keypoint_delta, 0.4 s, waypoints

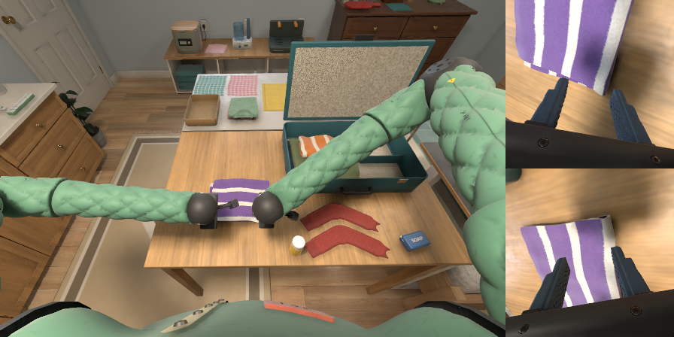R 36 727 368, -1 91 40, 0 40 -91, 50. L -146 726 367, -1 91 41, 0 41 -91, 50. Base. Head 0 52. Camera 1621, -1 79 62, 100 1 0

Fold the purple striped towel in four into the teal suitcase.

R499488551518508490489502481 L503497506511502480483509489 B500500500
